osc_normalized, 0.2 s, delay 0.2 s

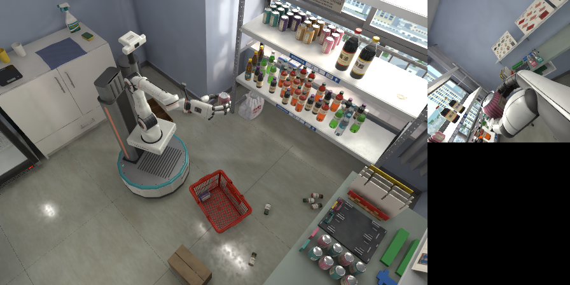R 647 -11 1223, 54 83 -17, 84 -55 -1, 58, tips 22 26 177, 34 105 178, 9 106 178, -14 61 80, -31 59 72. Base. Camera 985 -1065 2333, -21 55 -81, 93 36 1

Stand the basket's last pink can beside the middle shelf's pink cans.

[0.001, -0.003, 0.000, 0.000, 0.000, 0.000, 0.36, 0.000, 0.000, 0.000, 0.000, 0.000, 0.000, 0.000, 0.000, 0.000, 0.000, 0.000, 0.000, 0.000, 0.000, 0.000, 0.093, 0.148, 0.008]
